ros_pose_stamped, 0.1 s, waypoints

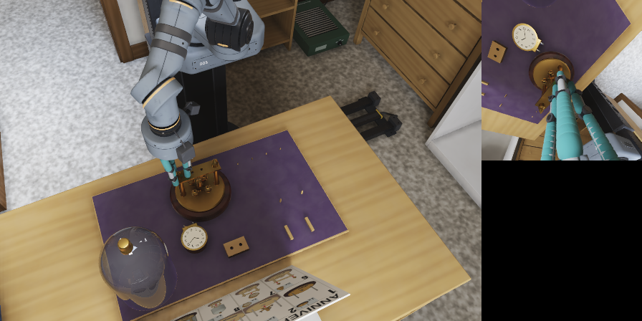R 490 -221 143, -1 1 -100, -22 -97 -1, 25. Base. Camera 1005 -293 975, -49 23 -84, 41 91 0
pose: {position: {x: 0.4898, y: -0.2205, z: 0.1431}, orientation: {x: -0.994, y: 0.112, z: 0.003, w: 0.004}}
gripper: {position: 0.0255}
base: {forward: 0.0000, left: 0.0000, turn_left: 0.000}

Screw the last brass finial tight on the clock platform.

pose: {position: {x: 0.4899, y: -0.2213, z: 0.1424}, orientation: {x: -0.974, y: -0.225, z: 0.001, w: 0.003}}
base: {forward: 0.0000, left: 0.0003, turn_left: 0.000}
